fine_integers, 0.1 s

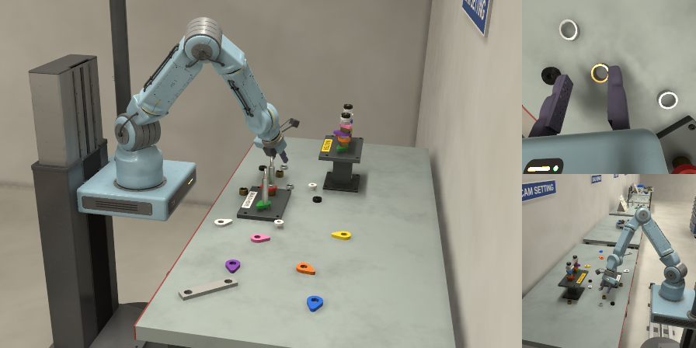R 498 140 67, 29 49 -82, 87 -50 1, 41. Base. Camera 790 -1773 783, -17 91 -37, 98 20 2
49808,13982,6726,-23746,-13838,-7506,4141,0,0,0

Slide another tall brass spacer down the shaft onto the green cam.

49814,13967,5019,-23578,-13844,-7538,4141,-2,3,0
